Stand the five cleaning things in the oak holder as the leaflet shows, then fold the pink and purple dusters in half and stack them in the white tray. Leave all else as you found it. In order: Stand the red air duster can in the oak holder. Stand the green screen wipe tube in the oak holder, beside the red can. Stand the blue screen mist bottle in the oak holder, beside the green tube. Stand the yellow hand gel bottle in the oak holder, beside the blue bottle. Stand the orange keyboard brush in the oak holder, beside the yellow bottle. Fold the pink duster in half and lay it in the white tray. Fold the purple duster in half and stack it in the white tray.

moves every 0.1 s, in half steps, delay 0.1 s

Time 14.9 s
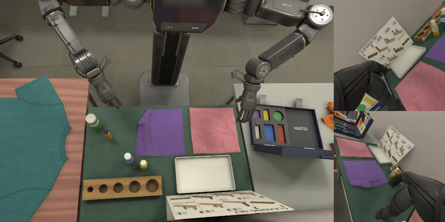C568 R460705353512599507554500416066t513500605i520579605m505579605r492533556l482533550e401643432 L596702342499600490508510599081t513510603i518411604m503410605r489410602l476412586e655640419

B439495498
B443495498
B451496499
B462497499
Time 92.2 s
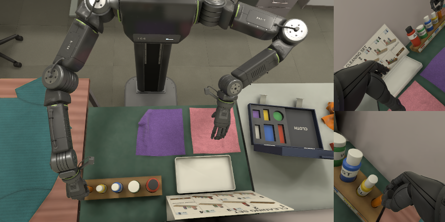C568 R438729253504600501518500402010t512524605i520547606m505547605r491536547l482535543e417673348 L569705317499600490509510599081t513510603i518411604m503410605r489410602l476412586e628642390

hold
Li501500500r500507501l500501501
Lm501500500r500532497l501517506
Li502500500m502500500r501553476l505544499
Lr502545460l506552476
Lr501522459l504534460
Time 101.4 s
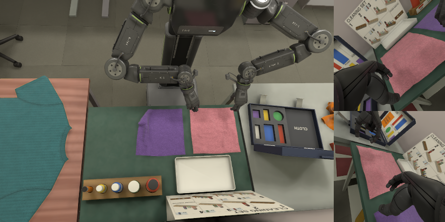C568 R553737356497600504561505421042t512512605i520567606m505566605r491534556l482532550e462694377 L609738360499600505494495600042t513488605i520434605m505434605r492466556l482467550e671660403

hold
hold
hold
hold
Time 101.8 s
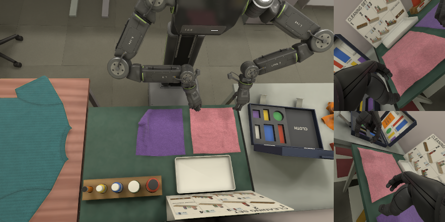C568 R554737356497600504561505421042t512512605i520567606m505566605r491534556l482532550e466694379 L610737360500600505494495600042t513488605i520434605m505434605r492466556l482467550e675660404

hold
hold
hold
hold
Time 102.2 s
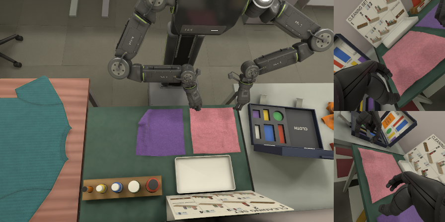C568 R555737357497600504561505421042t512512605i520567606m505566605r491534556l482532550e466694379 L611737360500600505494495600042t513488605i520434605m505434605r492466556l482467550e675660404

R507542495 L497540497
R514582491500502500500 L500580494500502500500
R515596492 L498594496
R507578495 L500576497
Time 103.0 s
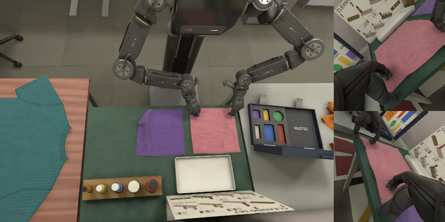C568 R557754355497600503560504420042t512512605i520567606m505566605r491534556l482532550e469700383 L611754359500600504495496600042t513488605i520433605m505433605r492466556l482467550e671668400

R482506529i499499500 L481504531
R473506543e473498519 L473504546
R465506555i499492500e466496523 L465504557m501505501
R464506556i500490500 L464504559m502508501
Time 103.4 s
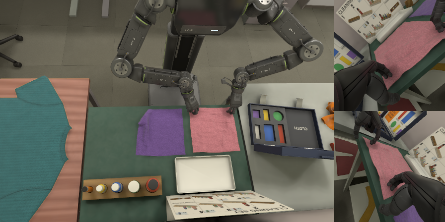C568 R554754361498600503560503420047t512512605i520573605m505569605r491534556l482532550e465700386 L608754365500600503495497600046t513488605i520433605m504426605r492466556l482467550e670671400

R473506543i500489500 L473504546m502511500
Ri500488499m500497501 Lm502513499
Ri500487499m500497501 Lm502514499
Rm500496501 Lm501514499
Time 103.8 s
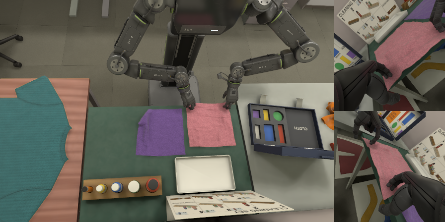C568 R551754365498600502560503420044t512512605i520567605m505569605r491534556l482532550e463700389 L604754370500600503495497600045t513488605i520433605m506429605r492466556l482467550e669673400

Rm500495500
Ri500504500 Lm500512498
Ri500506501m500494500
R495506506503500500500 L498504506m499508499
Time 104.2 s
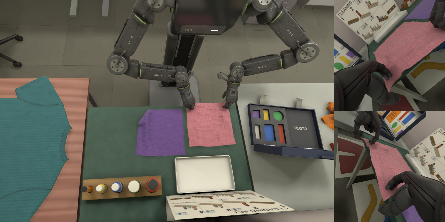C568 R551754365498600502560503420042t512512605i520564605m505569605r491534556l482532550e462700389 L604755370500600504495496600039t513488605i520433605m506440604r492466556l482467550e669673400

Ri500503500m500493500 Lm499500500
Lm499493501
R498506509i500502500m500491500 L498502511i501502501m500492501
R495506514 L498502520i501503501m500494501
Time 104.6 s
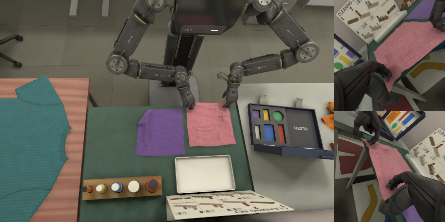C568 R551754366498600502561503420044t512512605i520566605m505570606r491534556l482532550e462700389 L604755370500600504495496600041t513488605i519431605m505437604r492466556l482467550e669673401

R495500514494500495500m500490499 L498498517490500499500m500496501
R493496507481500486500 L498494506474500499500m500497501
R495494509470500476500m500491499 L497494503462500498500i500506500e499534531
R497496516464500474500m500501500 L498496511454500497500i500502500m499500500e500544548
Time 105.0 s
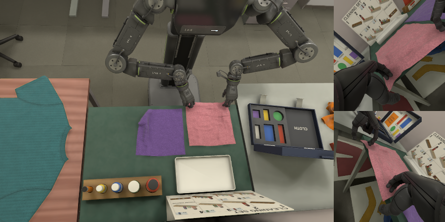C568 R550754366505600493560491421039t512512605i520567605m505560605r491534556l482532550e459701393 L604754371500600491495509600042t513488605i520435606m506432606r492466556l482467550e669676404

R501504520463500472500m500505501 L500504518454500497500i500499500m500501500e498552560
R503510518461500471500m500506501 L501508520452500497500e492554563
R505514512461500471500m500504500 L502512515452500497500e488552559
R505514510461500471500 L501514511450500499500e484552558
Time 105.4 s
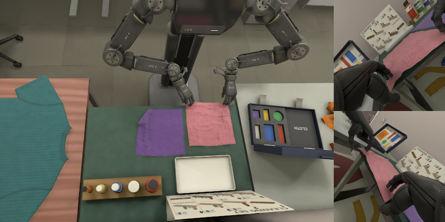C568 R551755368520594474557467425042t512512605i520567605m505565606r491534556l482532550e456703402 L604755373502594467496533594042t513488605i520434606m505433606r492466556l482467550e669683411

R508516509461500471500e506522553 L500514506452500500500e480552562
R507516507461500471500e514522545 L502516504453500499500e476552569
R511516502461500471500e522522530 L503516497452500497500e471550565
R512514495461500471500e531522514 L502516486452500497500e465550555
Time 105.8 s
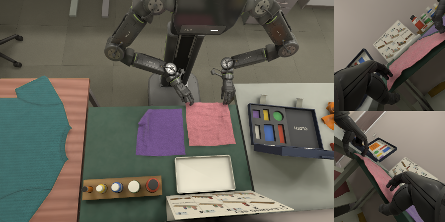C568 R553757369537579451547439437042t512512605i520567605m505567605r491534556l482532550e457707413 L605757372503579439496561579042t513488605i520434606m506433606r492466556l482467550e664694425

R513514485461500471500 L503514476452500497500e459548544
R513512477461500471500 L504512469453500499500e454548540
R511506478470498479500 L503508476464500498500e463536529
R505502488484498488500
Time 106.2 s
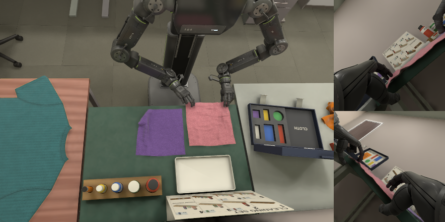C568 R556759365549559436536419453042t512512605i520567605m505567605r491534556l482532550e464711412 L605759367504559419497581559042t513488605i520434606m506433606r492466556l482467550e657702432

L500500497493500499500
hold
hold
R499492501t500502500i500499500m500499500 L499494501t500499500i500503500m500502500
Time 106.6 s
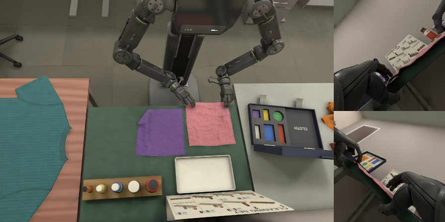C568 R556759364550557434534418455042t512512605i520567605m505567605r491534556l482532550e465711411 L605759366504557418497583556042t513488605i520434606m506433606r492466556l482467550e656703433

R497488500t500505500i500495500m500495500 L499488501t500495500i500507500m500506500e503496511
R496484502t500505500 L499484504e505496518
R496486502t500505500i500495500m500495500 L499484504t500495500i499507500m500506500e504496520
R496486504t500505500i500495500m500495500 L499486504t500496500i499507500m500506500e504496517
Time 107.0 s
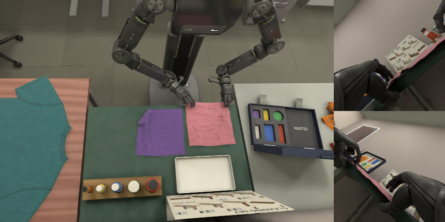C568 R556757364550557435535418455032t512517605i520562605m505562605r491534556l482532550e463711411 L605757367504557418497582557031t513483605i520441606m505439606r492466556l482467550e657702435

R496486504t500505500i500495500m500495500 L499486504t500496500i500507500m500506500e504496517
R497486503t500505500i500495500m500495500 L499486504t500496500i500508499m500506499e504496517
R499486501t500505500i500495500m500495500 L499486504t500495500i500507499m500506499e504496517
R497488500t500505500i500495500m500495500 L500488503t500495500i500507500m500506500e502496515
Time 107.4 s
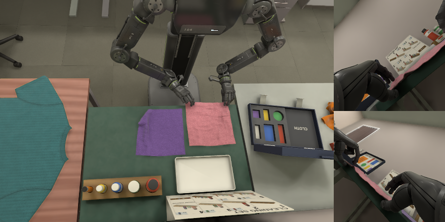C568 R555755364550557435534418455020t513523605i520556605m505555605r491534556l482532550e462710412 L605754367504557418497582557017t513479605i520451605m505447605r492466556l482467550e657702438

R497488500t500505500i500494500m500495500 L501490501t500495500i500505500m500505500e501498514
R496492499t500506500i500494500m500495500 L500490500t499495500i500506500m500505500e499498513
R497494497t500506500i500494500m500495500 L499492499t499495500i500506499m500505500e499500513
R498494496t500506500i500494500m500495500 L500492497t500494500i500506499m500505500e498500511
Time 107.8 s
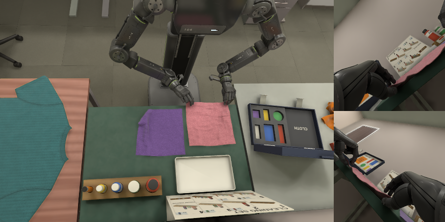C568 R555753364550557435534418455008t513528605i520549606m505549605r491534556l482532550e461709412 L605753367504557418497582557005t512473605i520457606m506453605r492466556l482467550e657701441

R498492496t500507499i500494500m500495500 L500494497t500494500i500505499m500505500e498502511
R498492496t500506500i500494500m500495500 L500494494t500494500m500506500e497500513
R500490494t500506500i500493499m500495500 L501492493t500493499m500506499e497500513
R500482484504500504500t500507499m500494499 L500482484506500500500t500492499m500505499e504494514
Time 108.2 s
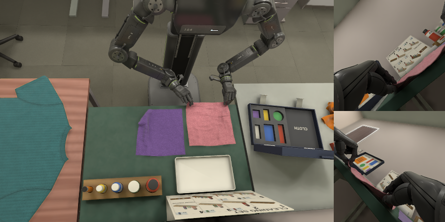C568 R555752363550557435534418455000t513532606i521544606m506545606r491534556l482532550e460709411 L605752366504557418497582557000t512469606i521460605m506458606r492466556l482467550e657701442

R501472474512500508500i499496499m500496499 L501470477513500501500t501493498i499501500m499504498e511488515
R502456464518500513500t500512496i498495498m499494496r500500499 L502454464521500500500t501487496i498504499m498507497r500500498l500500499e522480506
R503446457521500516500t501517494i497492497m499492495r500500497l501501498 L503446457526500501500t502482494i497507497m498510495l500500498
R503448460519500514500t501521493i496491497m499490495 L500448460526500501500t502480493i497508497m499511495r500500497l501500498
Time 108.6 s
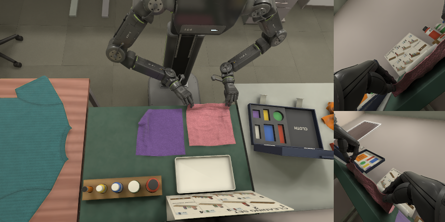C568 R555746357545566440540425447000t513532606i521540605m506545606r491534554l482533549e457706410 L606745361504566425497576565000t512468606i521460605m505459607r492466554l482467549e660698444

R504458469516500512500l501501498 L499458467520500502500l501500498
R502474483r500500498l501500498 L497474482r500500498l501500498
Rm497490495r500500498 L498488493504500501500i496507497m502507496r500500498l500500498
Rr500500498l500500498 L500496500t501484494r500500498l500500498
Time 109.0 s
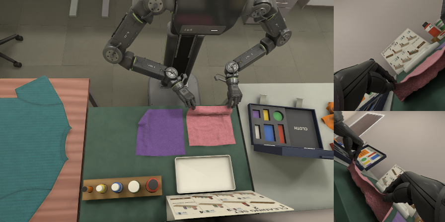C568 R555740353542572445544431442000t513533606i520542605m507545607r492534552l483533547e456705407 L606740356504572431496569572000t513465605i522460605m502462606r492467552l482467547e662696442

Rr500500498l500500498 Lr500500498l500500498
Rr500500498 Lr500500498
Rr500500498l500500498 Lr500500498l500499498
Rr500501498 Lr500499498
Rl500501499
R500502503r500501499 Ll500499499
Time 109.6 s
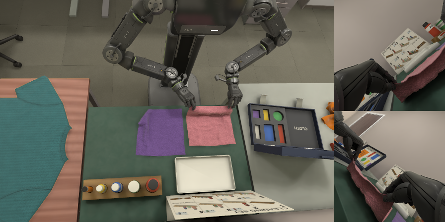C568 R555740353542572445543431442000t512533606i520542605m505545607r492535548l482534543e456705407 L606740356503572431496569572000t513465605i521460605m503462606r492466548l482466544e662696442

Rr500501499 Lr500499499
Rl500501499 L499498501
R500498500
Lr499499499
hold
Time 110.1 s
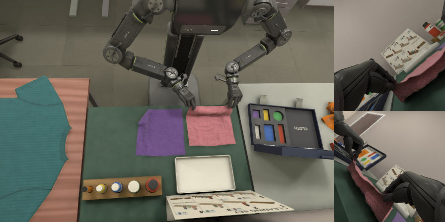C568 R555741353542572445543431442000t512533606i520542605m505545607r492536547l482535543e456705407 L606740356503572431496569572000t513465605i521460605m503462606r492465547l482465543e662696442

hold
R498488487507502501500 L499488489507502501500r500499500
R495470466516506503500 L498470466516506503500
R491450441526512504500 L496450441524510506500
